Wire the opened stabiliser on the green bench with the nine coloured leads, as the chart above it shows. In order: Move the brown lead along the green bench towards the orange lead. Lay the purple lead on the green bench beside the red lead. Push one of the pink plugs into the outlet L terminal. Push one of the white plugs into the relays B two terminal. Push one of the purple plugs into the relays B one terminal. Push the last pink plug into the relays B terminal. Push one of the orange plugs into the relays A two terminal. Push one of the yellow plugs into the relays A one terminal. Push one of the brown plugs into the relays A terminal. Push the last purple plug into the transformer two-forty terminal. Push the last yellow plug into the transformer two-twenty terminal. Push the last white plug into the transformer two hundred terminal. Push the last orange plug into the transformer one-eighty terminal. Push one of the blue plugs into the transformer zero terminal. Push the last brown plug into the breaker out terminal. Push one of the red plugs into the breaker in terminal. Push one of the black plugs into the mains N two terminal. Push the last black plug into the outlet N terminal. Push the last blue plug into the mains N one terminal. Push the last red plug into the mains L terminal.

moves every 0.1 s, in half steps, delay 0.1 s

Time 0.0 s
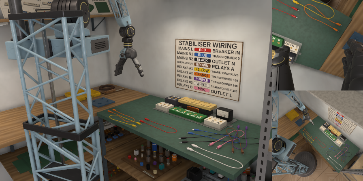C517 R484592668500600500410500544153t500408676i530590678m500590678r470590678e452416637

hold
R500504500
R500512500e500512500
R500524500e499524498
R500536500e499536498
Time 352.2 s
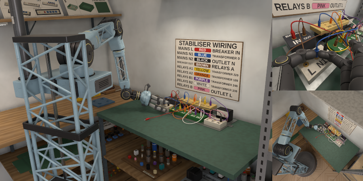C517 R543649673596527501500501400004t500484659i530594677m500510661r470594676e460516660

R511496501t500499500
R514496502498500501500t500498500m500502500
R513498500t500496500m500504500
Rt500493500i500510495m500508500r500509495
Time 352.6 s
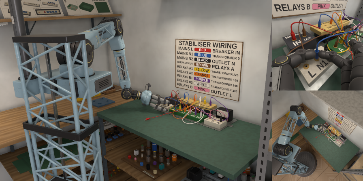C517 R544648673596528500500500400006t500483659i530594677m500512660r470596676e461516660

Rt500494499i500517491m500508499r500517491
Rt500498499i500520488m500505499r500517490
Rt500502500i500516489m500501500r500516489
Rt500503500i500514489m500498500r500513490
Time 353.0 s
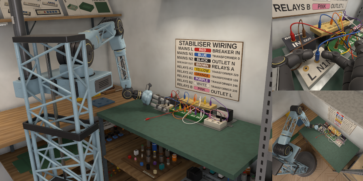C517 R545648673596528500500500400020t500477658i530609669m500520660r470610668e462515659

Ri500510492r500510492
Ri500507495r500506495
Rt500503500m500497500r500503497
Rt500504500i500501499m500495500
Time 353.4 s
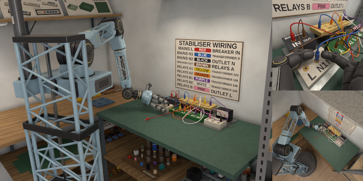C517 R545648673596528500500500400015t500479658i530624657m500518660r470623658e462515659

Rt500504500
Rt500504500m500495500
Rt500501498m500496498
Rt500507495i500495505m500487492r500497503
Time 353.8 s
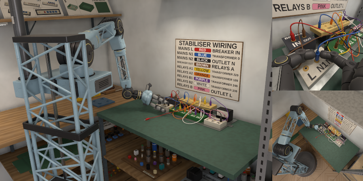C517 R545648673596528500500500400009t500483658i530624657m500515660r470624657e462515659

Rt500512492i500493506m500479486r500494505
Rt500514491i500493506m500478485r500492506
Rt500514492i500490508m500478486r500492506
Rt500514492i500494505r500492506
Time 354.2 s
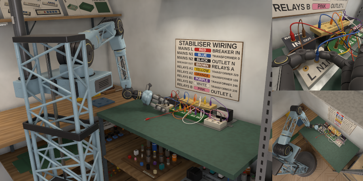C517 R545648673596528500500500400005t500484656i530615665m500512659r470618662e462515659

R498504501i500496503r500492505
R498508501i500497502r500492505
R497514500m500477486r500492505
R497518500i500498501r500493504
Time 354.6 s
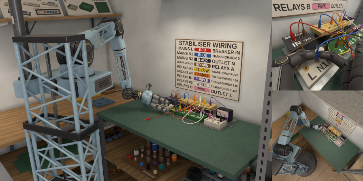C517 R545649673596528500500500400005t500484656i530610669m500512659r470609668e462516659

R497520500r500493504
R499520498t500513493i500497501r500493504
Rt500514493i500496502
Ri500495503r500494503
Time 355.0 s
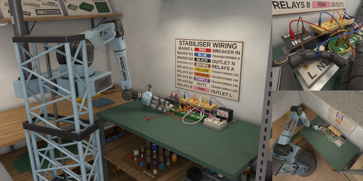C517 R545650673596528500500500400005t500485656i530607671m500512659r470601673e462518660

Ri500493504
hold
hold
R499506498
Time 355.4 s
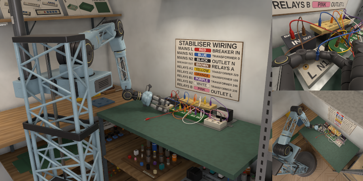C517 R545650673596528500500500400005t500485656i530599675m500513659r470596675e462518660

R497500500
R499498498
R500496500
R500496500
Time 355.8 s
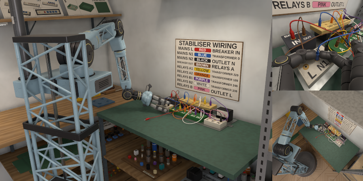C517 R545650673596528500500500400005t500485657i530599675m500513659r470595675e462517660

hold
hold
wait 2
R497494500
hold
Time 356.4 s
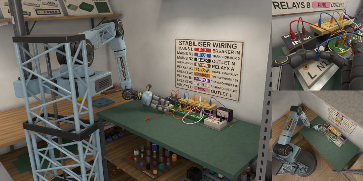C517 R545650673596528500500500400005t500485657i530599675m500513659r470595675e462517660

hold
Rt500515491i500499500m500476484r500499501
hold
Rm500476485
Rt500509494i500507496m500483490r500507496
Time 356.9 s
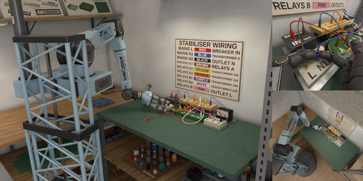C517 R545650673596528500500500400005t500485657i530597675m500513659r470595676e461517660

Rt500498499i500517490m500498497r500517491
Rt500491501i500520487m500509500r500528482
Rt500490501i500518487m500511500r500520487
Rt500490501i500513490m500511501r500514489
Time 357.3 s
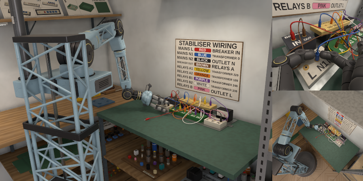C517 R545649673596527500500500400013t500480657i530614665m500517659r470616664e461517660

Rt500495500m500505501
Rt500499500m500501500r500503497
Rm500499500
hold
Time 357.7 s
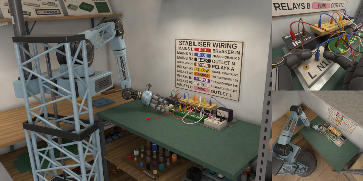C517 R545649673596528500500500400027t500474658i530625657m500524660r470624657e461516660

hold
R497498500
R493496500
R480490503
R466484506
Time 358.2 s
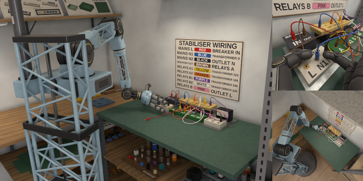C517 R544649673596528500500500400026t500475658i530625657m500523660r470625657e461516660

R453476518
R449472532
R443466544
R440464546
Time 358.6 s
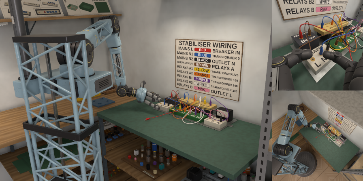C517 R532643679596528501501500400026t500475658i530625657m500523660r470625657e454510660

R446462519500494500500
R459464483500486500500
R471474452499476506500
R477484437498468517500
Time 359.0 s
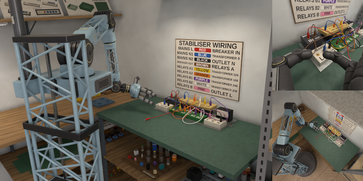C517 R524636680596529507507500400026t500475658i530625657m500523660r470625657e449503659

R482492433493470533500
R484496437487474545500
R488498441482478552500
R488500441479480551500
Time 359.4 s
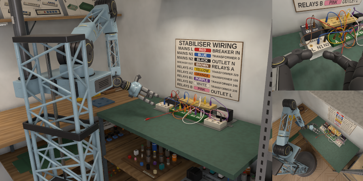C517 R519635667582552523528498404026t500475658i530625657m500523660r470625657e454487652

R489502443477480553500e571402415
R489504443476480554500
R492506443473480554500
R493508445471482550500
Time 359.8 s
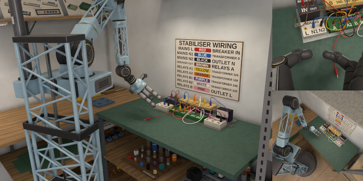C517 R516637655556580522543495410026t500475658i530625657m500523660r470625657e469468636

R493510448471484548500
R492510453471488548500
R496512458471494545500
R497514460470498543500
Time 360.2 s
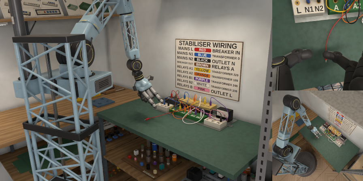C517 R514640642522597505554492416026t500475658i530625657m500523660r470625657e475460627

R495516464469502544500
R496518465467504543500e491552547
R499520466469504539500e512560541
R500524464472504536500e527564535
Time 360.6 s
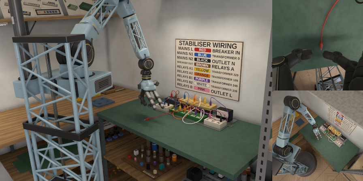C517 R512643635496599486555490417026t500475658i530625657m500523660r470625657e473465633

R498532468481504527500
R498540474489502516500
R498528484495500506500
hold
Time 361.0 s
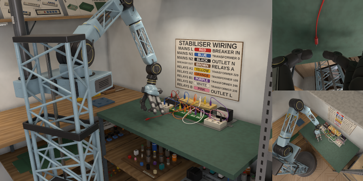C517 R511649628480595474555489417026t500475658i530625657m500523660r470625657e478477638

R500500500
hold
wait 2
R500502500
R501504502
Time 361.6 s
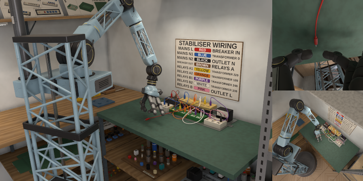C517 R511650628480594474555489417026t500475658i530625657m500523660r470625657e479479639

hold
hold
hold
R505526504500494500500
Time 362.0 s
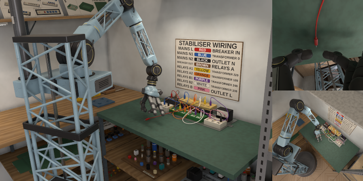C517 R511650628480594474555489417026t500475658i530625657m500523660r470625657e479479639

R509552505500488500500
R508556504500490500500
R503538500
R499520498
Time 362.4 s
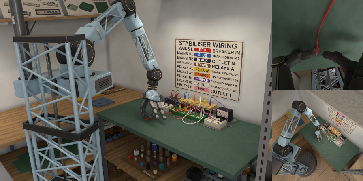C517 R513659629481594472560488421026t500475658i530625657m500523660r470625657e482486642

R500512500
R500508500
hold
hold
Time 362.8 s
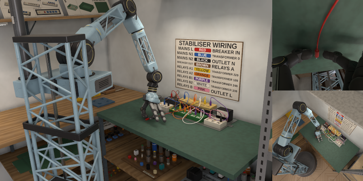C517 R513662629482594473560489421026t500475658i530625657m500523660r470625657e483489643

hold
Rt500501500m500498500
Rt500505500m500495500
hold
Rm500495500
Rt500503500m500495500
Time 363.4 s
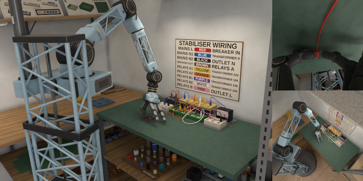C517 R512662629482594473560489421019t500478658i530625657m500520660r470625657e483489642

Rt500503500m500495500
Rt500503500m500495500
Rt500504500m500495500
Rt500504500m500495500
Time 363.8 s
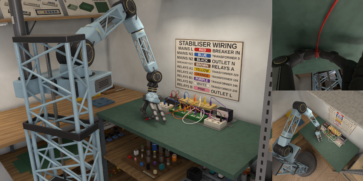C517 R512662629482594473560489421010t500481658i530625657m500514660r470625657e483489642

Rt500504499m500495500
Rt500505499m500495500
Rt500503498m500495497r500499501
R500500500t500508494i500496503m500486490r500494505
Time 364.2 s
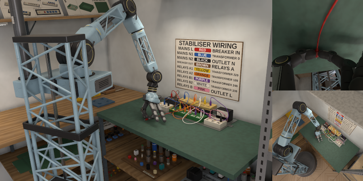C517 R513662629482594473560489421004t500484659i530625657m500511661r470625657e483489642

Rt500513490i500493506m500477483r500493506
Rt500515490i500493506m500476482r500492506
R500494500t500517489i500492506m500475482r500492506
R500484500i500492506r500492506
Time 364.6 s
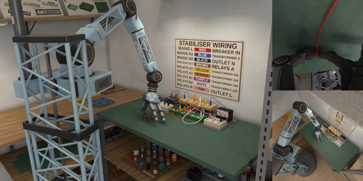C517 R513662629482594473560489421004t500483658i530619662m500510660r470618662e483489642

R500468500t500517489i500492506r500492505
R500458500i500492505r500492505
R501450502i500492505r500492505
R500450500r500492505
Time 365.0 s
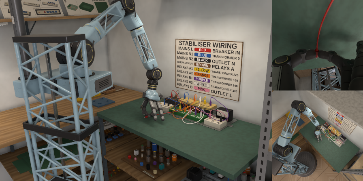C517 R513655629482595473560489421004t500484659i530608670m500510661r470607670e480482640

R500466500i500494503r500492505
Ri500495503r500492504
Ri500495503
Ri500496502
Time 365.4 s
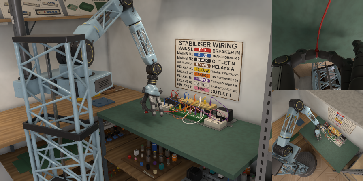C517 R513649629482595473560489421004t500484659i530601674m500510661r470598675e478478639

Ri500498501r500498501
R499488498
R496456501i500499500
R492420503
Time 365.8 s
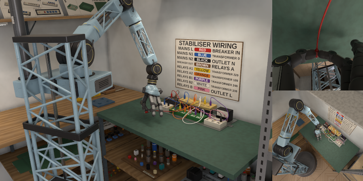C517 R512649629482594473560489421004t500484659i530598675m500510661r470595676e478478639

R489390506500502500500
R490376510500508500500i500497501
R492372516498518501500
R495376524502528499500
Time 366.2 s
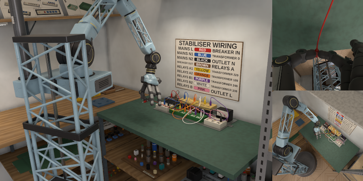C517 R511628630482595474558489419004t500484659i530596676m500510661r470595676e468462632

R499386531507534490500
R500404536515536481500
R500430533526534472500
R503454530533528467500
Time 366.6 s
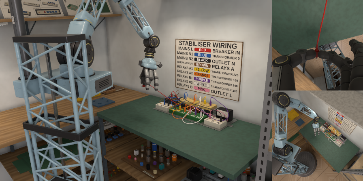C517 R510604636484597484537491408004t500484659i530595676m500510661r470595676e457445620

R504472528536524465500
R504482528534524466500
R505490524531524468500
R506494521528522471500
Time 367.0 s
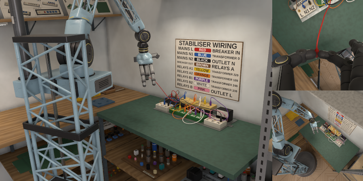C517 R511597643506599510519508402004t500484659i530595676m500510660r470595676e450433606

R506498518521518474500
R505500516517518477500
R505504519515520476500
R508506524511524471500
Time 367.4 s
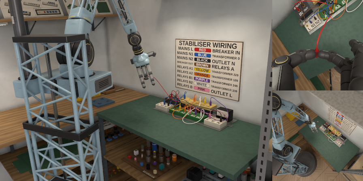C517 R512597647526594523508521403004t500484659i530595676m500510660r470595676e455429597

R509510531506526465500e503524540
R509516541501528462500e494538570
R512524541492528460500e486554594
R516530538484524459500e474568611
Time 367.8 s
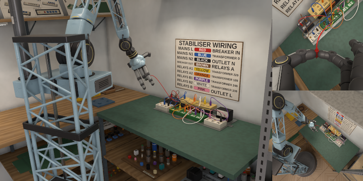C517 R515598654550584521495526404004t500484659i530595676m500510660r470595676e458433603

R515536539477518460500
R514540542472514461500
R519544538471510462500
R522548536470506465500
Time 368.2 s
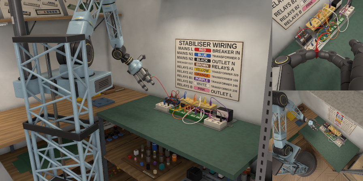C517 R519605661573569501487515402003t500484659i530594676m500510660r470595676e452448625

R521550534473502465500e501614593
R520554535479500466500e506618584
R524562532483500468500
R528572536489498473500
